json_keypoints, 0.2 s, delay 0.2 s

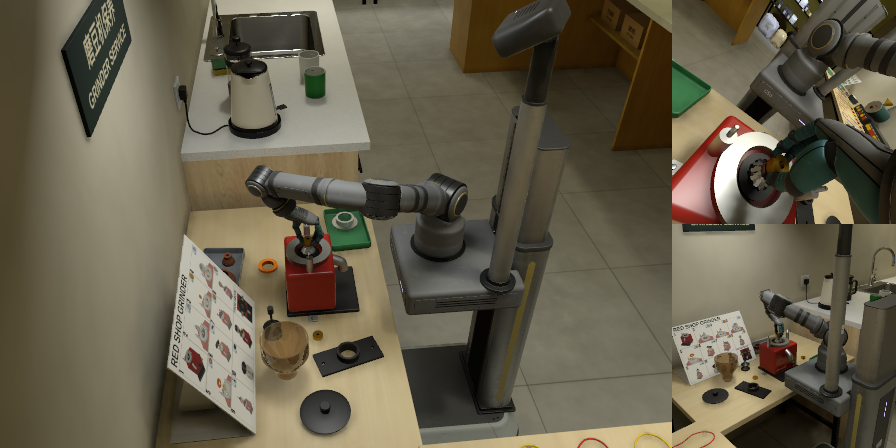R 414 2 198, 0 -1 -100, -98 21 0, 16, tips 11 24 104, 21 51 106, 5 54 105. Base. Camera 433 1270 1252, -6 -78 -62, -100 8 -1
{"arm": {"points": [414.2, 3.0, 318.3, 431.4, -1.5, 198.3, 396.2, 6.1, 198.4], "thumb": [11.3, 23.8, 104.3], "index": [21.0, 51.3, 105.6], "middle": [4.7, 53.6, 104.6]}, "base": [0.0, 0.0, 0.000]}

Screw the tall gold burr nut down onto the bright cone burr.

{"arm": {"points": [414.1, 3.8, 321.0, 435.2, -0.2, 201.1, 394.1, 8.3, 200.9], "thumb": [11.4, 20.5, 104.4], "index": [21.1, 54.8, 105.7], "middle": [4.6, 56.9, 104.5]}, "base": [0.2, -0.1, 0.000]}
